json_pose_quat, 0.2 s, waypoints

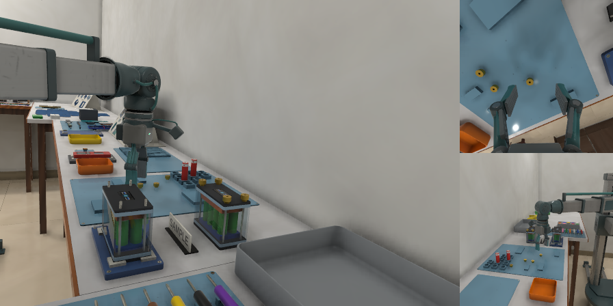R 436 -569 861, 0 0 -100, -85 52 0, 66. Base. Camera -307 -379 1086, 84 -50 -19, -50 -86 9
{"arm": {"position": [0.436, -0.569, 0.861], "rotation": [0.002, 0.490, -0.872, 0.000], "gripper": 0.066}, "base": [0.000, 0.000, 0.000]}

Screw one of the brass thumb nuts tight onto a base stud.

{"arm": {"position": [0.446, -0.572, 0.842], "rotation": [0.001, 0.504, -0.864, 0.000]}}
